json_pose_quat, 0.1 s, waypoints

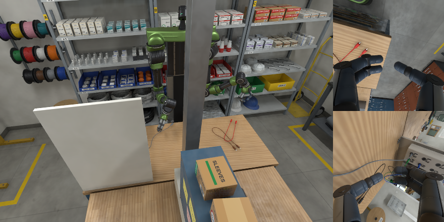R 504 -274 114, 74 -48 -47, 59 13 80, 21, tips 0 -20 130, 12 19 131, -12 18 130. L 304 521 152, 22 4 -97, -17 98 0, 22, tips 0 20 130, 12 -19 131, -12 -19 130. Base. Camera 1509 -314 1113, -78 9 -63, 14 99 -3
{"right": {"position": [0.504, -0.274, 0.114], "rotation": [0.494, 0.646, 0.565, 0.142], "gripper": 0.021, "thumb": [0.000, -0.020, 0.130], "index": [0.012, 0.019, 0.131], "middle": [-0.012, 0.018, 0.130]}, "left": {"position": [0.304, 0.521, 0.152], "rotation": [0.112, -0.087, 0.990, 0.010], "gripper": 0.022, "thumb": [0.000, 0.020, 0.130], "index": [0.012, -0.019, 0.131], "middle": [-0.012, -0.019, 0.130]}, "base": [0.000, 0.000, 0.000]}

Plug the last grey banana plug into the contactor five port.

{"right": {"position": [0.457, -0.237, 0.103], "rotation": [0.446, 0.826, 0.284, 0.197], "thumb": [0.000, -0.019, 0.129], "middle": [-0.012, 0.020, 0.130]}, "left": {"position": [0.304, 0.522, 0.151], "rotation": [0.113, -0.083, 0.990, 0.010], "index": [0.012, -0.020, 0.130], "middle": [-0.012, -0.020, 0.130]}}
